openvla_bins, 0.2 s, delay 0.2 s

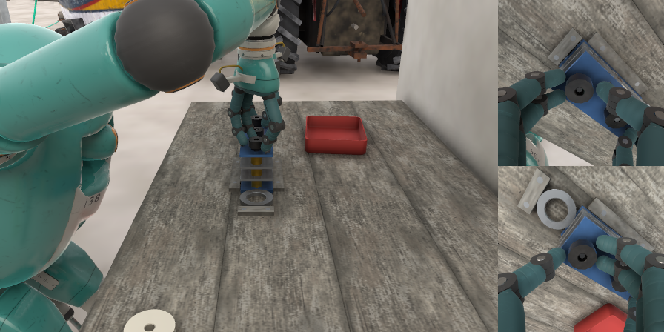R 14 -46 788, 1 89 45, -63 -34 70, 30, tips 0 -24 145, 12 23 146, -12 23 146. L 17 -96 897, 1 92 38, 63 29 -72, 30, tips 0 24 145, 12 -23 146, -12 -23 146. Base. Camera 385, -2 -91 -42

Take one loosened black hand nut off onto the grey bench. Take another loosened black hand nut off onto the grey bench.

128 128 127 128 153 142 38 128 129 128 128 128 128 128 128 128 128 128 127 129 154 139 34 128 127 128 128 129 128 128 129 128 128 128 128
